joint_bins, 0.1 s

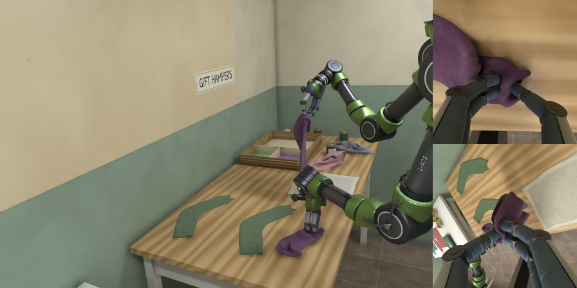R joints 40 36 97 82 -115 128, 560 -414 1152, 20 41 -89, -39 -80 -46, 0, tips 0 -14 142, 12 0 144, -12 -1 146. L joints -33 9 86 35 -75 116, 447 -93 798, 0 0 -100, -7 -100 0, 16, tips 0 18 145, 12 -16 147, -12 -16 147. Torso joints 653. Base. Camera 163 1040 1500, 49 -82 -29, -87 -49 -8

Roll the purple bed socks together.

128 128 128 128 128 128 0 128 128 128 128 128 128 128 128 128 128 128 128 128 128 128 17 128 127 128 128 129 128 128 129 128 128 128 128 128
